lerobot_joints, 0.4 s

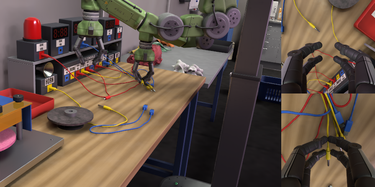R joints -47 -22 61 68 128 137 -29, 336 74 47, 0 -1 -100, -91 -41 0, 0, tips 18 -7 145, 18 6 145, -18 11 146, -18 -12 146. L joints 29 -18 89 46 111 158 -68, 438 400 179, 0 0 -100, 87 50 0, 27, tips 19 22 147, 18 -21 146, -18 -21 146, -18 21 146. Torso joints 762. Base. Camera -148 1423 461, 32 -89 -32, -93 -37 9
{"right_j1.pos": -47.1, "right_j2.pos": -22.4, "right_j3.pos": 61.4, "right_j4.pos": 68.0, "right_j5.pos": 128.0, "right_j6.pos": 136.5, "right_j7.pos": -28.8, "right_grip.pos": 0, "right_thumb_x.pos": 18.4, "right_thumb_y.pos": -7.3, "right_thumb_z.pos": 144.6, "right_index_x.pos": 18.4, "right_index_y.pos": 6.5, "right_index_z.pos": 144.7, "right_middle_x.pos": -18.4, "right_middle_y.pos": 11.2, "right_middle_z.pos": 145.9, "right_ring_x.pos": -18.4, "right_ring_y.pos": -11.7, "right_ring_z.pos": 145.8, "left_j1.pos": 29.5, "left_j2.pos": -17.9, "left_j3.pos": 88.9, "left_j4.pos": 45.7, "left_j5.pos": 111.3, "left_j6.pos": 158.2, "left_j7.pos": -68.5, "left_grip.pos": 21, "left_thumb_x.pos": 18.8, "left_thumb_y.pos": 21.7, "left_thumb_z.pos": 146.6, "left_index_x.pos": 18.4, "left_index_y.pos": -21.3, "left_index_z.pos": 146.5, "left_middle_x.pos": -18.4, "left_middle_y.pos": -21.2, "left_middle_z.pos": 146.3, "left_ring_x.pos": -18.4, "left_ring_y.pos": 21.3, "left_ring_z.pos": 146.4, "t1.pos": 761.5, "forward.pos": 0.0, "left.pos": 0.0, "turn_left.pos": 0.0}

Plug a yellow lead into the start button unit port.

{"right_j1.pos": -33.3, "right_j2.pos": -24.7, "right_j3.pos": 63.2, "right_j4.pos": 71.5, "right_j5.pos": 122.3, "right_j6.pos": 144.0, "right_j7.pos": -15.8, "right_grip.pos": 0, "right_thumb_x.pos": 18.4, "right_thumb_y.pos": 0.1, "right_thumb_z.pos": 141.1, "right_index_x.pos": 18.4, "right_index_y.pos": -6.3, "right_index_z.pos": 138.6, "right_middle_x.pos": -18.4, "right_middle_y.pos": -5.8, "right_middle_z.pos": 138.6, "right_ring_x.pos": -18.4, "right_ring_y.pos": 6.4, "right_ring_z.pos": 137.8, "left_j1.pos": 29.5, "left_j2.pos": -17.8, "left_j3.pos": 88.7, "left_j4.pos": 45.8, "left_j5.pos": 111.3, "left_j6.pos": 158.1, "left_j7.pos": -68.4, "left_grip.pos": 22, "left_thumb_x.pos": 18.8, "left_thumb_y.pos": 21.8, "left_thumb_z.pos": 146.3, "left_index_x.pos": 18.4, "left_index_y.pos": -22.0, "left_index_z.pos": 146.8, "left_middle_x.pos": -18.4, "left_middle_y.pos": -21.4, "left_middle_z.pos": 146.4, "left_ring_x.pos": -18.4, "left_ring_y.pos": 21.5, "left_ring_z.pos": 146.4, "t1.pos": 761.7, "forward.pos": 0.1, "left.pos": -0.1, "turn_left.pos": 0.0}
